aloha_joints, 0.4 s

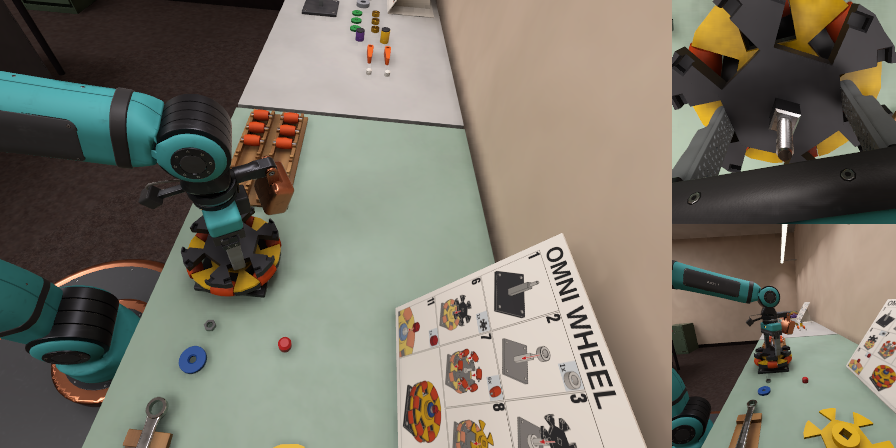R joints -11 -21 127 0 74 -15, 424 72 80, -1 0 -100, -44 90 1, 86. Camera 590 -260 581, 3 60 -80, 100 2 5
[-0.194, -0.364, 2.214, 0.004, 1.295, -0.267, 0.78]

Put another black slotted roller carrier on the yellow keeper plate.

[-0.198, -0.365, 2.216, -0.004, 1.292, -0.261, 0.89]
